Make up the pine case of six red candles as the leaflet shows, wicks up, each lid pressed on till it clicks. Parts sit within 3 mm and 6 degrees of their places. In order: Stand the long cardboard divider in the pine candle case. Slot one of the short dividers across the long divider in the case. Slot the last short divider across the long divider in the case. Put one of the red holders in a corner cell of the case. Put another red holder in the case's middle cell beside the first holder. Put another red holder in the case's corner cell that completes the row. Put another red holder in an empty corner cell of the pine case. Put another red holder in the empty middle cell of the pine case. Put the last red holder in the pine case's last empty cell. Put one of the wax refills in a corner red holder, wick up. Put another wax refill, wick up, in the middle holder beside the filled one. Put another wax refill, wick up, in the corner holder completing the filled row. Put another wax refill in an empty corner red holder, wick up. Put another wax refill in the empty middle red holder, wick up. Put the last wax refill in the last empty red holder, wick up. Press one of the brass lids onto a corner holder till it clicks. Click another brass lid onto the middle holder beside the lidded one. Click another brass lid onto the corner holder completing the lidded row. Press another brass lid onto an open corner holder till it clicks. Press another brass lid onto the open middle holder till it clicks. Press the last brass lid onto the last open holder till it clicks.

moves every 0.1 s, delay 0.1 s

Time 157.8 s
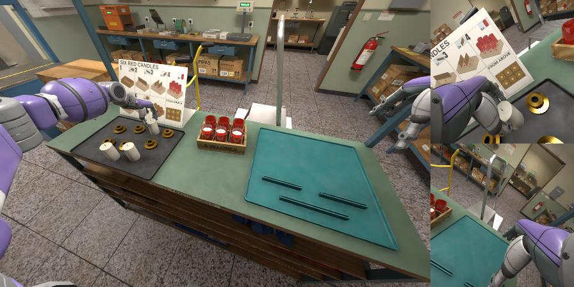C545 R594548311500600500533500594096t515488623i521606624m504606625r487607622e621521223 L421606392500600500467500405044t515483625i523424626m506425625r490460566e401539298

Lt500501500i500506500m500501500
Lt500496499i500502499m500501499
Lt500490499i500503499m500503499r500500498
Lt501486498i500503499m500505499r500500497
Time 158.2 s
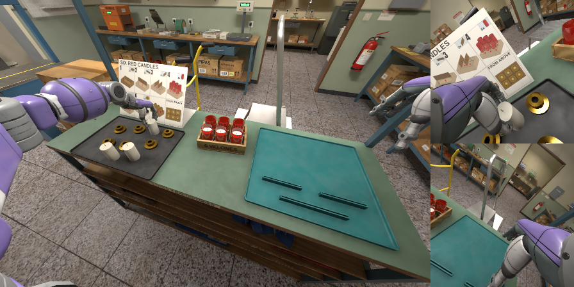C545 R594548311500600500533500594096t515488623i521606624m504606625r487607622e621521223 L421606392500600500467500405041t515484625i524428626m506427625r490460566e401539298

Lt501490498m500504499
Li499505499m500506498r500500497
Lt501491499i499506499r500500497
L500495500t501490499
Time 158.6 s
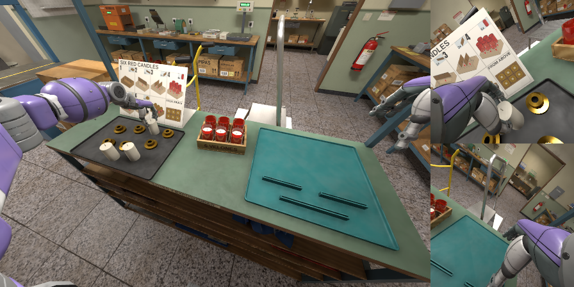C545 R594548311500600500533500594096t515488623i521606624m504606625r487607622e621521223 L421606392500600500467500405039t515481624i524427625m507427625r490460562e401539298

L501486500m500505499r500500497
L507476500t501489498
L518470499500500499500t501488498r500499497
L531470498t501487498i499506499m499506499
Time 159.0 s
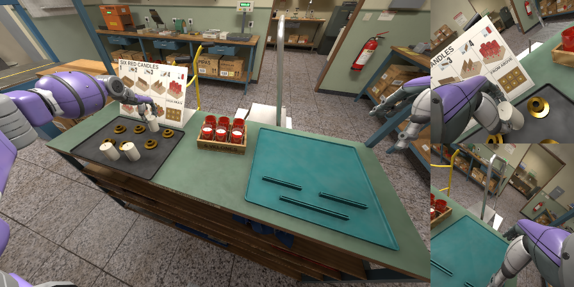C545 R594548311500600500533500594096t515488623i521606624m504606625r487607622e621521223 L423599392500600500468500405039t515481624i524428625m507428625r490459559e400537298

L542477498t501486498i499507499r500499498
L549482498r500499499e509491508
L549484497e512491511
L549483497m500507498r500499499
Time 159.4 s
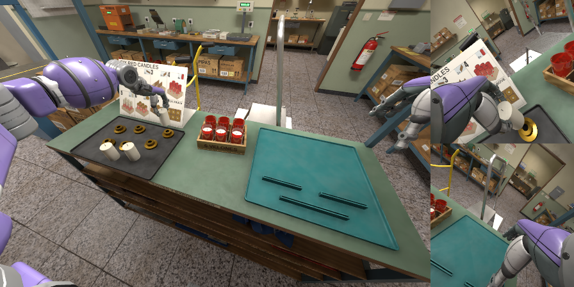C545 R594548311500600500533500595096t515488623i521606624m504606625r487607622e621521223 L441589391500600500468500405038t515481625i524427626m506428625r490458557e401533300

L549484497
L550484497
L550483497
L551484497e525492516
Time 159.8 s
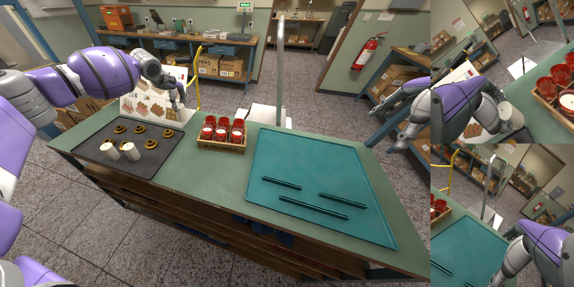C545 R595549311500600500533500594096t515488623i521606624m504606625r487607622e621521223 L463582389500600500468500405038t515481625i524427626m506428625r490457556e409531305

L550486497e527491516
L549490497e529494515
L545493498e529496513
L537498498
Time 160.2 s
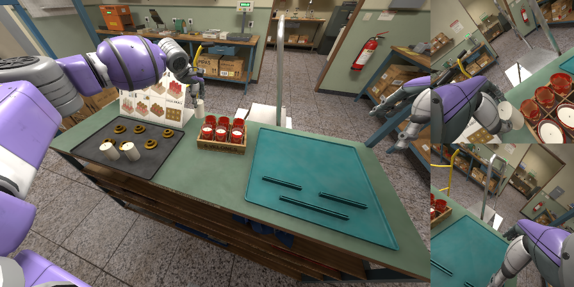C545 R594548311500600500533500594096t515488623i521606624m504606625r487607622e621521223 L484577388500600500468500405038t515481625i524427626m506428625r490457556e420528312

L525504498
L514505499
L506503500
hold
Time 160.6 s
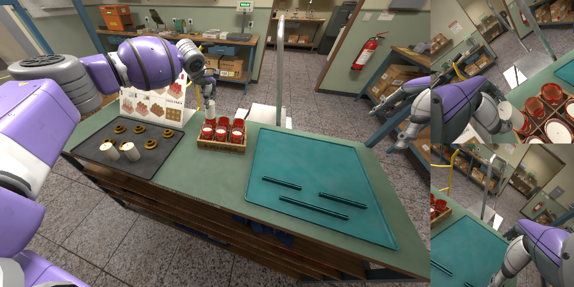C545 R594548311500600500533500595096t515488623i521606624m504606625r487607622e621521223 L494578388500600500468500405038t515481625i524427626m506428625r490457556e428528315

hold
hold
hold
L500503500501500501500
L501507500501500502500
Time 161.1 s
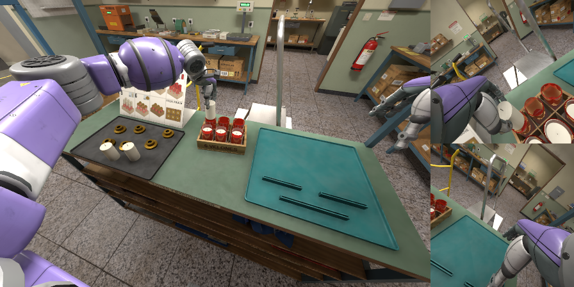C545 R594548311500600500533500595096t515488623i521606624m504606625r487607622e621521223 L494578388500600500468500405038t515481625i524427626m506428625r490457556e428528315

L501510500
L500511500
L500516500
L500521500
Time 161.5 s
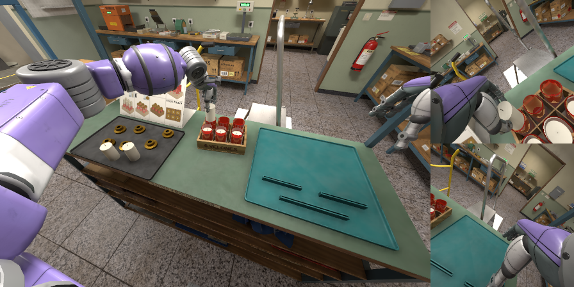C545 R594548311500600500533500594096t515488623i521606624m504606625r487607622e621521223 L494583388499600501468500405038t515481625i524427626m506428625r490457556e429530315

L500524500
L500522500
L500517500
L500511500
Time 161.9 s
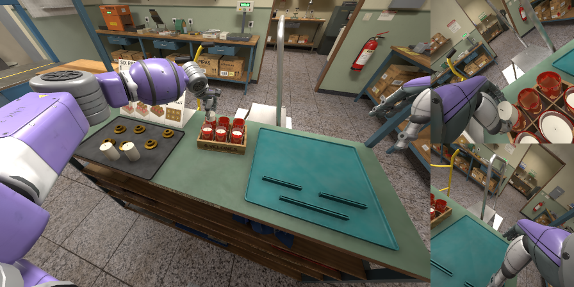C545 R594548311500600500533500594096t515488623i521606624m504606625r487607622e621521223 L494593388499600501467500405038t515481625i524427626m506428625r490457556e430535315

L500506500
Le500497500
hold
hold
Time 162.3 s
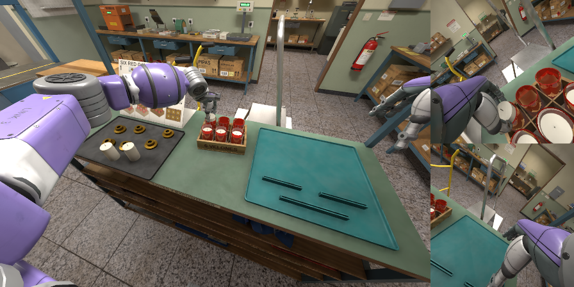C545 R594548311500600500533500594096t515488623i521606624m504606625r487607622e621521223 L494595388499600501467500405038t515481625i524427626m506428625r490457556e430536315

hold
L500500500t500490498i499506499m501505498
Lt500497500i500502500m500502500
L500500500t500501500i500499500m500499500
Lt500501500i500498500
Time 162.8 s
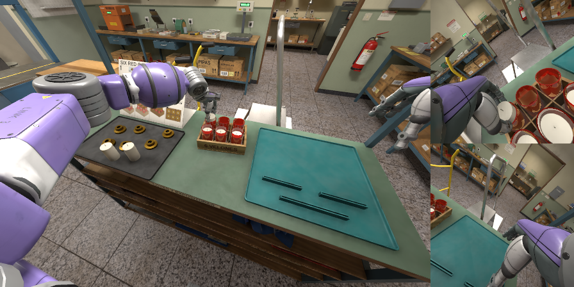C545 R594548311500600500533500594096t515488623i521606624m504606625r487607622e621521223 L494595388499600501467500405040t515482625i524427626m506427626r490457556e430535315

Lt500501500i500498500m500498500
Lt500502500i500497500m500497500
Lt500505500i500494500m500493500r500501503
Lt500507500i500491500m500491500r500501505
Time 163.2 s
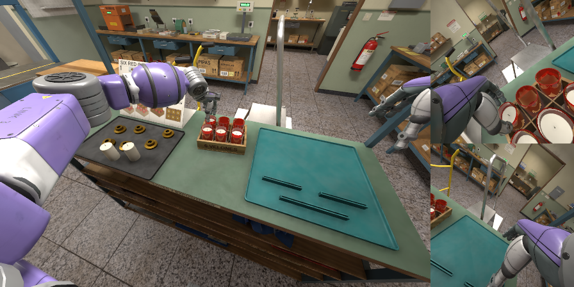C545 R594548311500600500533500594096t515488623i521606624m504606625r487607622e621521223 L494595388499600501467500405044t515484625i524424626m506425626r490457556e430535315

Lr500501506
Li500496500r500501506
Lr500501505
Lr500501504
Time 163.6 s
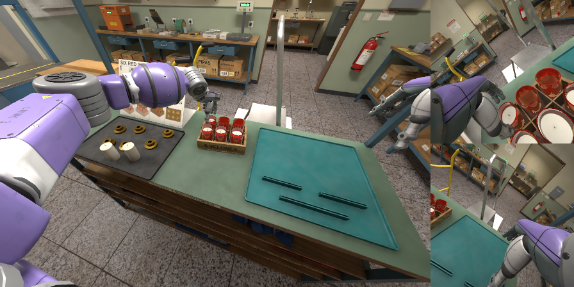C545 R594548311500600500533500594096t515488623i521606624m504606625r487607622e621521223 L494595388499600501467500405058t515490625i524416626m506417626r490459563e430535315

L500498500
L500489500
L498479499
L486476493
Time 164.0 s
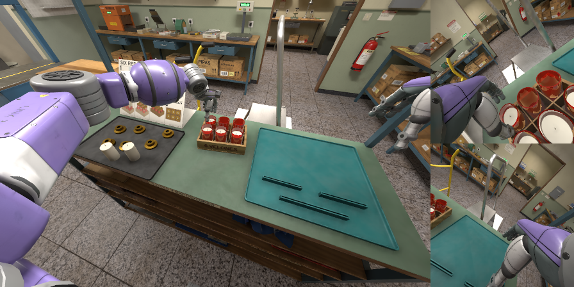C545 R594548311500600500533500594096t515488623i521606624m504606625r487607622e621521223 L494592388499600501468500405059t515490625i524416626m506417626r490460566e430535315

L473477487
L460489482
L453501479
L450509478
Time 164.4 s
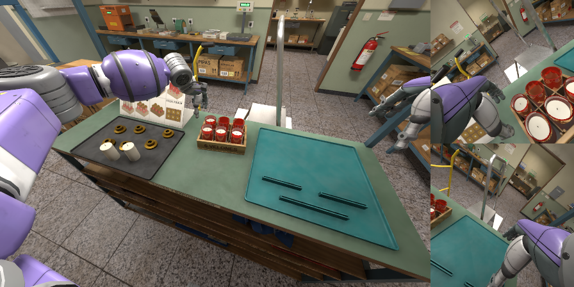C545 R594548311500600500533500595096t515488623i521606624m504606625r487607622e621521223 L481585382499600501468501405059t515490625i524416626m506417626r490460566e418531311

L450509478e458498471
L451508478499500499500
L451508477
L450508477
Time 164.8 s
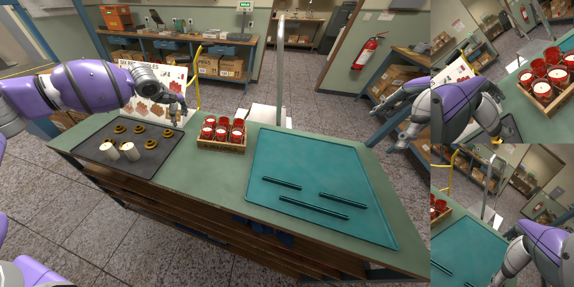C545 R594548311500600500533500595096t515488623i521606624m504606625r487607622e621521223 L460588372499600501468501405059t515490625i524416626m506417626r490460566e400531298

L450508478
L452508478
L452508478
L451508478499500500500
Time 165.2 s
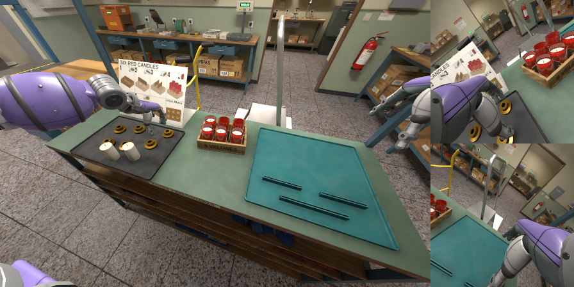C545 R594548311500600500533500595096t515488623i521606624m504606625r487607622e621521223 L438592362499600501468501405059t515490625i524416626m506417626r490460566e386531282

L451508478
L454508479
L459508482
L470510487
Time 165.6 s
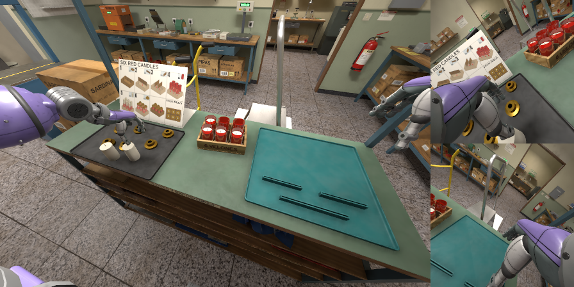C545 R594548311500600500533500595096t515488623i521606624m504606625r487607622e621521223 L417595353500600501468500405059t515490625i524416626m506417626r490460566e379529266

L483510493
L492507496
L497503498
hold
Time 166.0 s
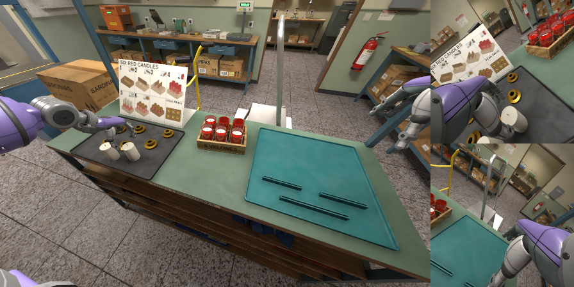C545 R594548311500600500533500594096t515488623i521606624m504606625r487607622e621521223 L411599350500600500468500405059t515490625i524416626m506417626r490460566e377528260

hold
hold
L500507501499499499500
L499513500
L499514500
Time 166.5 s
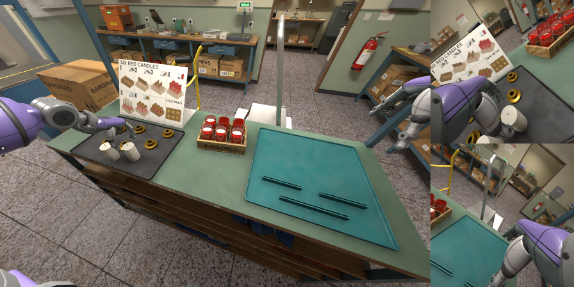C545 R594548311500600500533500594096t515488623i521606624m504606625r487607622e621521223 L410600350500600500468500405059t515490625i524416626m506417626r490460566e377528261

L500512500
L500509500
L500506500
hold
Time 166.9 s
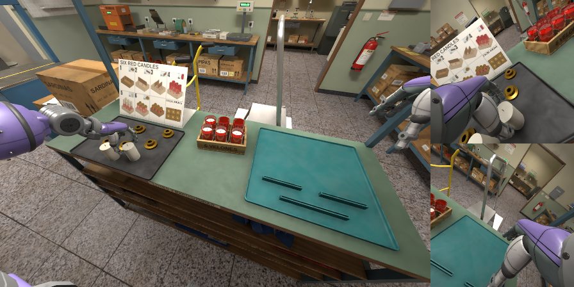C545 R594548311500600500533500595096t515488623i521606624m504606625r487607622e621521223 L410605350500600499468500405059t515490625i524416626m506417626r490460566e378529263

hold
hold
Lt500496500i500504500m500505500
hold
Lt500496500i500504500m500505500
